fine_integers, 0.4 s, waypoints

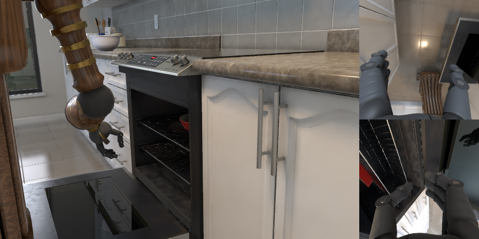R 444 -480 549, 21 -59 -78, 3 80 -60, 27, tips 0 -23 145, 23 22 147, 0 21 147, -23 21 146. L 699 237 788, 0 0 -100, 0 -100 0, 126, tips 0 76 145, 23 -74 147, 0 -74 147, -23 -74 147. Camera -820 -133 975, 87 -44 -24, -46 -89 -3
44373,-47955,54888,-566,27772,-9224,2702,0,-2349,14455,2303,2157,14655,0,2123,14662,-2303,2107,14619,69948,23679,78825,-31413,5,10,12610,0,7576,14485,2303,-7410,14652,0,-7410,14652,-2303,-7410,14652

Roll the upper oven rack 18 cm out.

44468,-60434,60315,-895,26544,-14165,2722,0,-2363,14450,2303,2168,14650,0,2203,14606,-2303,2118,14613,69949,23677,78814,-31413,5,4,12610,0,7576,14485,2303,-7410,14652,0,-7410,14652,-2303,-7410,14652
